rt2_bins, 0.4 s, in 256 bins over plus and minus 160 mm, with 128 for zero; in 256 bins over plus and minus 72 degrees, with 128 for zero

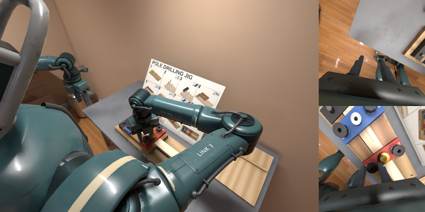R 351 -68 91, 1 0 -100, 79 -62 1, 35. L 364 305 142, -1 0 -100, 1 -100 0, 47. Base. Camera 35 -318 618, 65 37 -66, 48 -88 -2

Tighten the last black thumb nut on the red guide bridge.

0 128 128 128 128 129 160 173 128 128 128 128 128 128 147 128 128 128
